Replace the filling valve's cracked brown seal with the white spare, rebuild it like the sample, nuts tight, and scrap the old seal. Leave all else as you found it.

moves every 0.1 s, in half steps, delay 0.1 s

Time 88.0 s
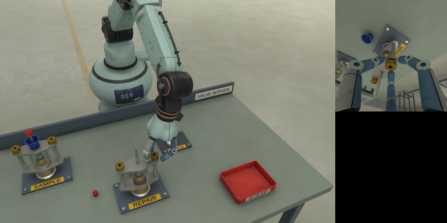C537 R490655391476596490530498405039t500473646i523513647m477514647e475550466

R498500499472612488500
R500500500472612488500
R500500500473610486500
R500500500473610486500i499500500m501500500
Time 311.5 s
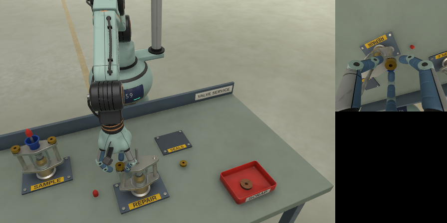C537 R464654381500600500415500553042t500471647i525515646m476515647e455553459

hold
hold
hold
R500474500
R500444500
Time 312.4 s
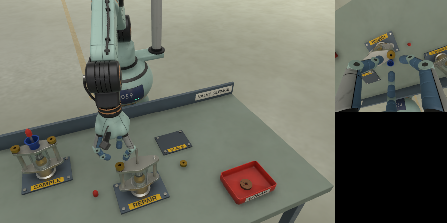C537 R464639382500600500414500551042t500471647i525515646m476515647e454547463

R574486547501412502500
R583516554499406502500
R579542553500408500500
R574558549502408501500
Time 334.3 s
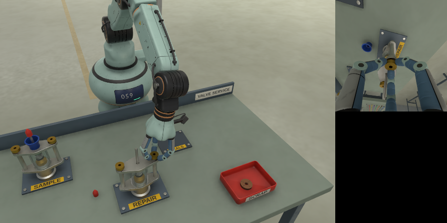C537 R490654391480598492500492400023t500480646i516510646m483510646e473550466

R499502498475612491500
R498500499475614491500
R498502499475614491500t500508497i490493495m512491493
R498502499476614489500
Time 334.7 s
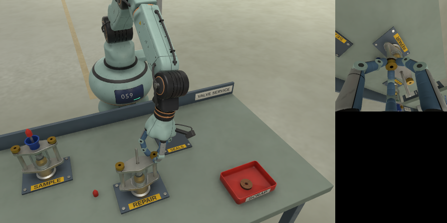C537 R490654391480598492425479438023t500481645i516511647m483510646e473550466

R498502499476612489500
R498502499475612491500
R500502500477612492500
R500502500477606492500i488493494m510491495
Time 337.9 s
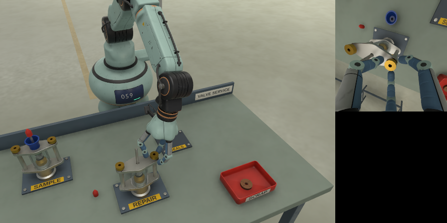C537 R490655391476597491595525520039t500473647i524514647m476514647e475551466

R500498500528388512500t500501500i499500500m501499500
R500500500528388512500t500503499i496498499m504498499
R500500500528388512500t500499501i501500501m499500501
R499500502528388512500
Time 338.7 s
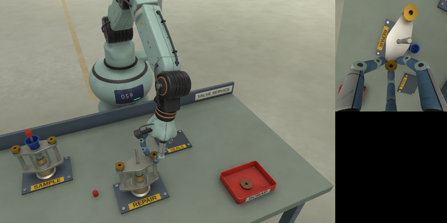C537 R490654392478597491476503597028t500478647i519511647m481511647e474550466

R500500500499514498500t500503499i497498499m503499499
R500500500491548495500t500507497i493496496m507496496
R500502500482584491500t500511495i488494493m511493493
R502500501478604490500t500511495i486494493m512492493
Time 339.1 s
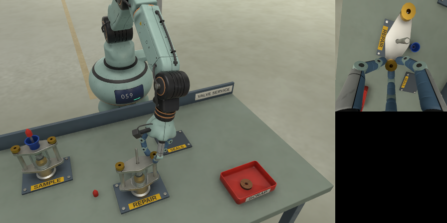C537 R490654391479597492491506599025t500480647i518509647m483510647e474550466

R502498499478612490500i487494494
R502498499478612490500
R501498498476614489500m510493494
R501498498476614489500i487496495
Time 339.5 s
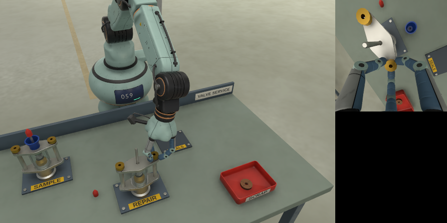C537 R490655391479598493566519573023t500480647i518508646m484510646e474550466

R501498498476612489500
R501500498476614489500
R501500498476612489500
R501500498475614491500
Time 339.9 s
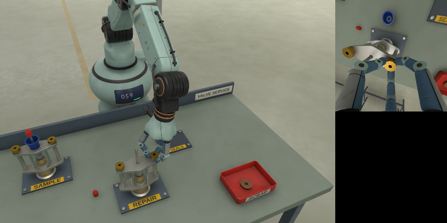C537 R490655391480598493598519494023t500480647i517508645m483509646e473550466

R501500498475614491500i489497496m511493494
R499500498476614489500
R499500498474614489500
R499500498475614491500
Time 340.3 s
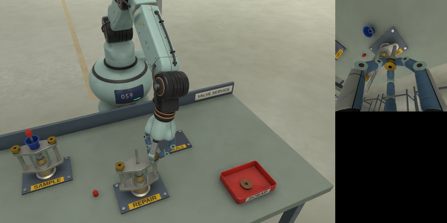C537 R490654391480598492560506420023t500480647i516509645m482509646e473550466

R499500498476614489500
R499500498476614489500
R498500499475616491500i490495496m513492493
R499502498475614491500
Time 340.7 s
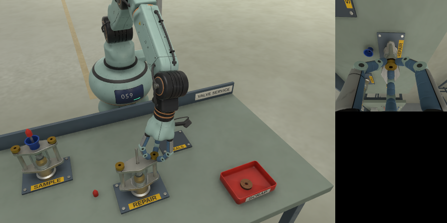C537 R490654391480598492479488403023t500481646i516510646m482510647e473550466

R499502498475612491500
R498502499476614489500
R498502499476612489500t500508497i488494494m513491493
R498502499475614491500
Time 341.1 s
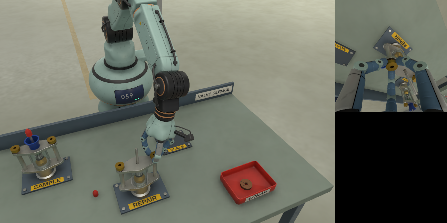C537 R490654392480598492413479456023t500482645i517510647m483510647e473550466

R498502499475614491500
R498502499475614491500
R498502499477606492500i486494493m510491494
R498502499485566494500
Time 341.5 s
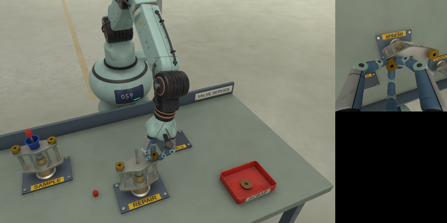C537 R490654392480598492410484540023t500481646i518510647m484510646e474550466

R498502499494526498500
hold
hold
R500502500498498506500t500507497i488496495m507494497
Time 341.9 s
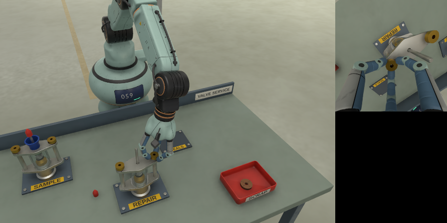C537 R490655392480598492426490566023t500481646i518509647m484510645e474550466

R500502500499490510500t500502499i496499498m502498499
R500502500509450513500t500499500i501501500m499500500
R498502499519410513500t500497500i503501500m498501500
R498502499525390513500t500495500i505502500m497503500
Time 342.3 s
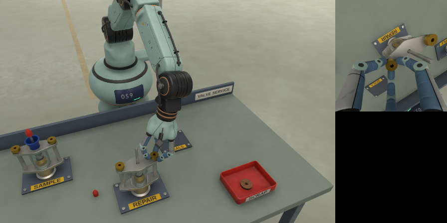C537 R490654392476597491417484554025t500480646i519511647m483510645e475550466

R498500499527388514500t500494500i506503499m494504500
R501498498527388514500t500495500i504503499m494504501
R501500498528388512500i501502499m496502501
R501500498530386512500i500501500
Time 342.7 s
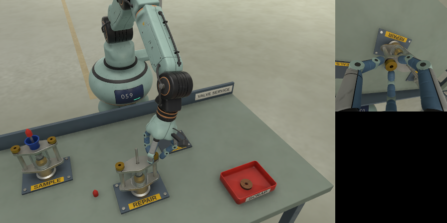C537 R490655391475596490408473472038t500473646i524513646m478513645e475550467

R500500500527388514500
R500500500527390514500
R501500498528388512500
R501500498530386512500
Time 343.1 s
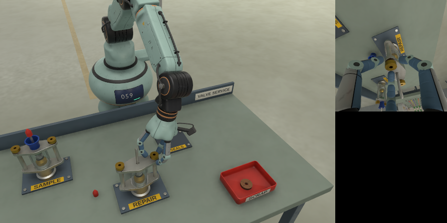C537 R490655391475596489454479414040t500472646i524514646m476514646e475550467

R500500500527386514500
R502500501527388514500
R502500501530388512500
R502500501530388512500
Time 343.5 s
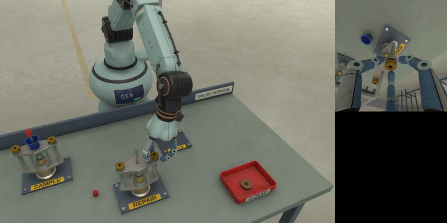C537 R490655391476596489546502411040t500472646i524514646m476514646e475550467

R500500500527388514500
R500500500527388514500
R502500501528388512500
R502500501528390512500
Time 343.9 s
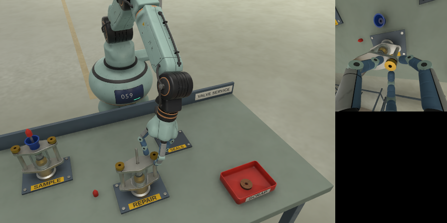C537 R490655391476597490595522478040t500472646i524514646m476514646e475551466

R499500502527388514500
R499502502527386514500t500503500i495497499m504497499
R499500502528390512500i497498500m502498500
R499500502528388512500t500504499i495497498m505497498
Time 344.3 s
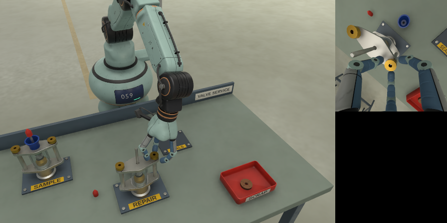C537 R490655391476597490577525559038t500473646i523514646m477514646e475550466

R498500499528388512500t500499500i501500500m499501500
R498500499528388512500t500504499i495497498m504498499
R498500499527394507500t500503501i498499502m501499502
R500500500516436500500i500500501m501500501
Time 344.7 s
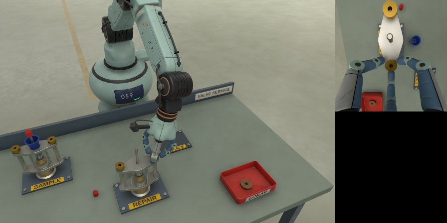C537 R490655391476597491504510599032t500476646i520511645m479512645e475550466

R500500500507478498500t500501499i497498499m503499499
R500500500501500498500t500509497i488493495m511494495
R500500500499506498500t500506498i491495497m508495497
Ri493496498m505496499
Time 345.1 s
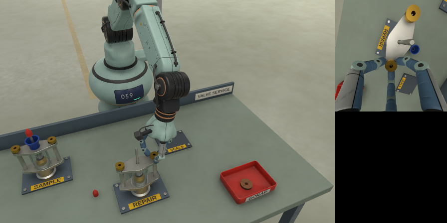C537 R490655391479597492476503597025t500479646i518510646m483510645e474550466

Rt500506498i492495497m506496498
Rt500507497i490495495m508495496
hold
R500500500498508499500m508494496
R500500500491544495500
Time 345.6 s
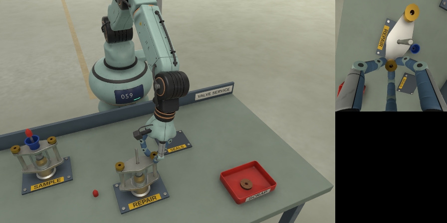C537 R490655392479598492478503597024t500480646i517510646m484510645e474550466

R502500501484582491500
R502500499480604490500
R502500499478612490500t500508497
R501500498476614489500t500509496i489495495m509493495
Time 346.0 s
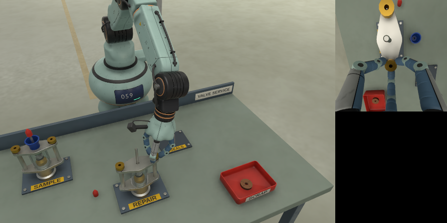C537 R490655392480598493530513595024t500479646i517509646m484510645e474550466

R501500498476614489500t500511495i487494494m510492494
R501500498476612489500t500512495m511492494
R501498498476614489500
R501498498476612489500i488495496m511492494
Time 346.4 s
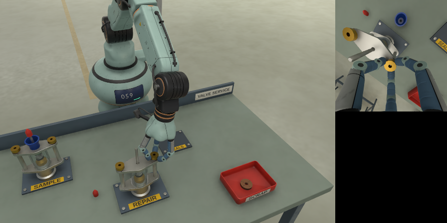C537 R490655391480598492591521536023t500479646i516508644m484510645e473550466

R499500498476616489500
R499500498478612490500
R499500498476614489500
R499500498475612491500
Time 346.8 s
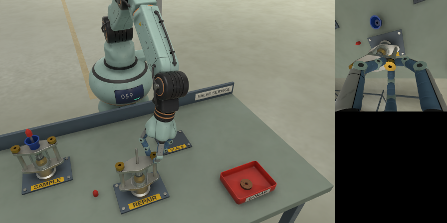C537 R490655391481598492587513452023t500479647i515509644m483509646e473550466

R499502498475614491500t500512494i490495496m512491493
R498502499476612489500
R498502499476616489500
R498502499476616489500
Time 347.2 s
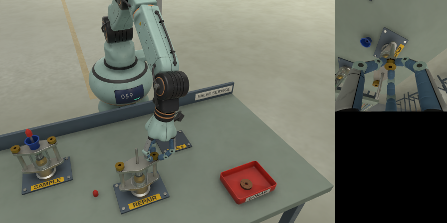C537 R490655391480598491522496402023t500480646i515509645m483510646e473550466

R498502499476614489500
R498502499476612489500t500510496i490493495m513489491
R498502499476614489500
R498502499477612492500
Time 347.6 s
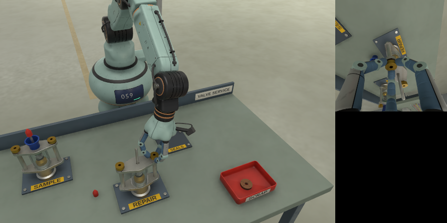C537 R490655391480598491440481423023t500481645i516510646m483511646e473550466

R500502500477614492500
R500502500475614491500
R500502500476616489500t500509497i487493494
R500502500476614489500i487493493m510488493
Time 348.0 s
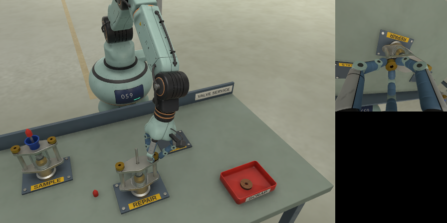C537 R490655391480598492402479498023t500481645i517510646m484511645e473550466

R500502500477606492500
R500502500485568496500
hold
Ri484495492m507487495
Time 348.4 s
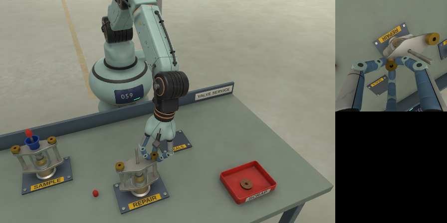C537 R490655392480598492424490564023t500480645i518508647m486511644e473550466

hold
Rt500508497i488497494m505490496
R501500498498500506500t500503499i496499498m502497499
R502500499497494510500t500499500i501500500m499500500
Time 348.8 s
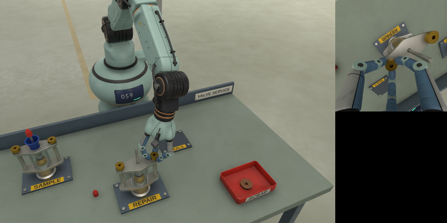C537 R490655392479597492425490565023t500480646i518508647m485511644e474550466

R502500501504470509500t500497500i503501500m498501500
R500500500512448509500t500495500i504502500m496502500
R498500499516436509500
R498500499517430507500t500499500i501500500m499500500
